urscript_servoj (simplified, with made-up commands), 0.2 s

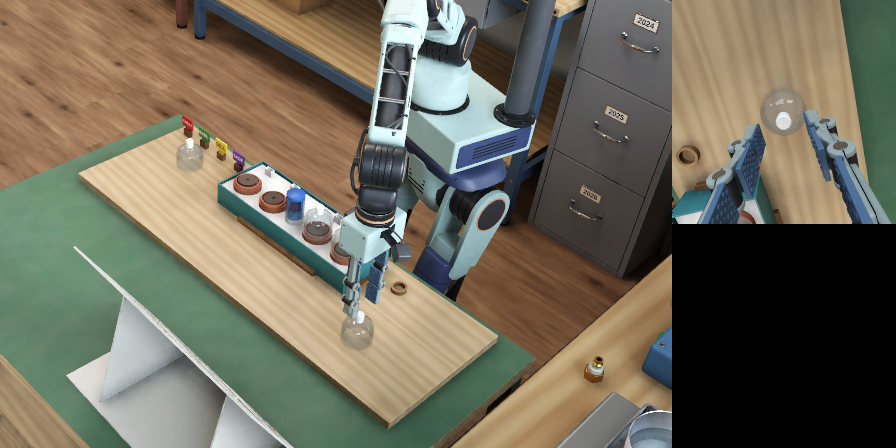R joints -33 48 17 72 -14 62 -53, 481 409 119, 0 0 -100, 97 24 0, 43. Torso joints 424. Base. Camera 1220 1326 1230, -46 -63 -63, -84 53 9
servoj([-0.5686, 0.8357, 0.2931, 1.2636, -0.2506, 1.0746, -0.9225])
rq_move(175)
set_torso([0.424])
set_base([0.000, 0.000, 0.0000])

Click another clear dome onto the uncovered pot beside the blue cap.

servoj([-0.5708, 0.8621, 0.2879, 1.2756, -0.2575, 1.0366, -0.9176])
rq_move(201)
